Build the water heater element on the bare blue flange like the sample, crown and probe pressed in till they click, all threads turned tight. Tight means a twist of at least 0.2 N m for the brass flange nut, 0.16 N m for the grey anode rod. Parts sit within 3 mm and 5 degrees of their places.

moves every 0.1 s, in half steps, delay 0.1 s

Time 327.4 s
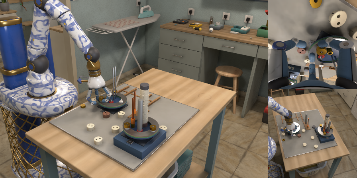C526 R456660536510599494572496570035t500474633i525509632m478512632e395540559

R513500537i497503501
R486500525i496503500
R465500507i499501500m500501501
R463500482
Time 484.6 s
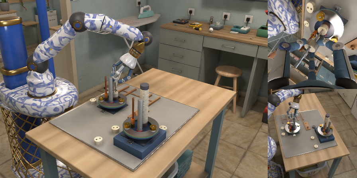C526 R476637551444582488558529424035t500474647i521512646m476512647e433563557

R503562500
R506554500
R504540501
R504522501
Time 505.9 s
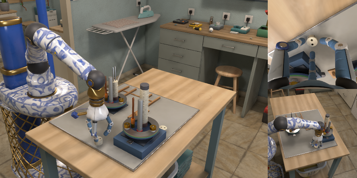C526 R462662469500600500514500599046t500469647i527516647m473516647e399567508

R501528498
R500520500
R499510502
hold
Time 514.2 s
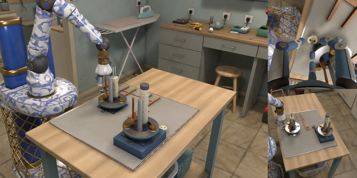C526 R459658570500600500567500425045t500469646i527515647m473515647e399541558

R499506502500510500500
R500500500
hold
R501502498
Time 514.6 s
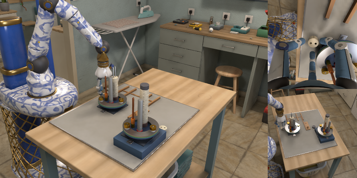C526 R458661571500600500556500417045t500469646i527515647m473515647e401542558

R501512496
R502524494
R501526496
R500520497
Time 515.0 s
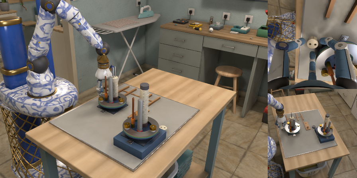C526 R459665570500600500556500417045t500469646i527515647m473515647e405543556

R500510500
R500504500
hold
hold
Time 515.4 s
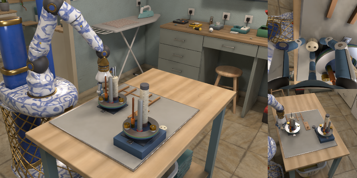C526 R459667570500600500556500417045t500469646i527515647m473515647e406544556

Rt500502500i497498500m502499500
Rt500504500i495497500m504498500
Rt500504500
Rt500504500i495497500m504498500
Rt500504500i496497500m504497500
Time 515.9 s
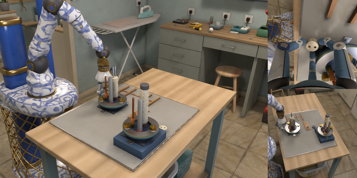C526 R459667570500600500556500417037t500473646i522513647m477514647e406544556

Rt500504500i497498500m504497500
Rt500501500i498499499m502499499
Rt500504498i493496497m506497497
Rt500507497i489494495m510495495
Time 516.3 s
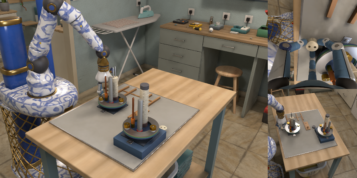C526 R459667570500600500556500417032t500475647i520512647m479512646e406544556

Rt500508497i489494495m510494496
hold
hold
R500474500t500506498i491495496m509496497
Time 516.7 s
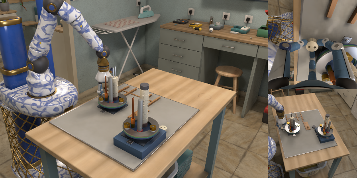C526 R459667570500600500556500417031t500476646i519511646m479512646e406544556

R501444498500494500500i492495497m508496497
R504422495500476500500t500505498i493496497m507496497
R508410491502456501500
R512400486502440501500m507497497
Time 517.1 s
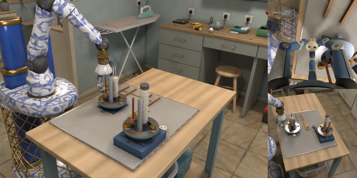C526 R459654569501600500566499425031t500476646i520511646m479512646e398540558

R513396485499432502500m506497497
R515396479499428502500t500505498i494496497
R518398473500428503500t500504498m506497498
R521402468502426501500
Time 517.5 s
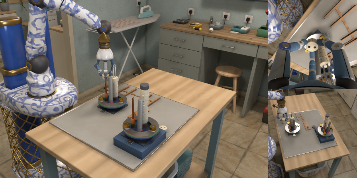C526 R463629564500600500596500473031t500476646i520511646m479512646e387537563

R526406467502424501500
R535416459499426502500
R544428451499428502500i494497498e532510459
R544450454502438501500
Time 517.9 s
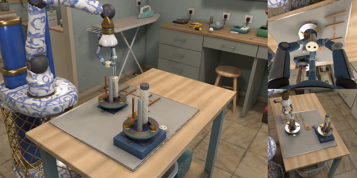C526 R470610556500600500596500528031t500475646i520511646m479512646e389538559

R538470461500454500500
R524486478500476500500
hold
hold
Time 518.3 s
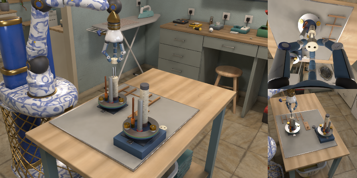C526 R475606550500600501588500547031t500476646i520511646m479512646e394540554

R500500500498500499500
hold
R498502499
R497518500
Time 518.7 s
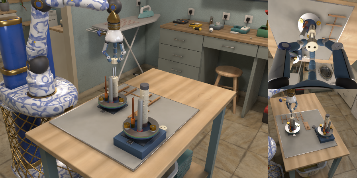C526 R475607550500600500588500548031t500476646i520511646m479512646e394540554

R494532500
R497532500500502500500
R497524500
R498514499
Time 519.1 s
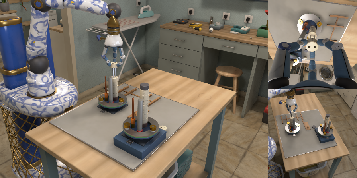C526 R474613551500600500588500547031t500476646i520511646m479512646e394540554

R500504500
hold
hold
R500530500
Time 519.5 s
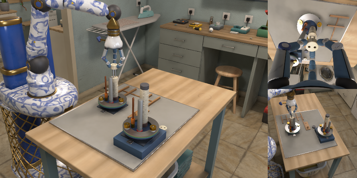C526 R474614551500600500588500547031t500476646i520511646m479512646e394540554

R500558500
R500556500
R500538500
R500520500
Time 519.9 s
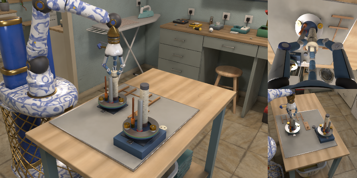C526 R475625551500600500588500547031t500476646i520511646m479512646e396541552

hold
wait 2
Rt500503499i495497498m504498498
R498498499t500501500i498499500m501499500
R500496500t500499500i501500500m499500500
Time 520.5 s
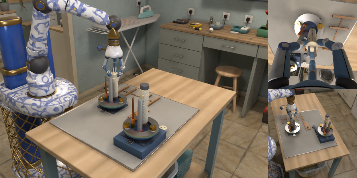C526 R475626551500600500588500547032t500475646i520511646m479512646e396541552

R500492500t500499500i501501500m499501500
R501480498t500498500i502501500m498501500
R508468494500502500500t500498500i502501500m498501500
R532478477497508500500t500496500i504502500m497502500
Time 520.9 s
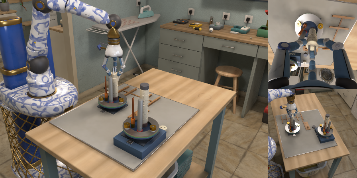C526 R475623550500600500589500547036t500473646i522512647m477513646e396541552

R559500458494514498500i505503500m497502500
R572528440493518496500
R571546429493522496500m498501500
R569560422494524495500
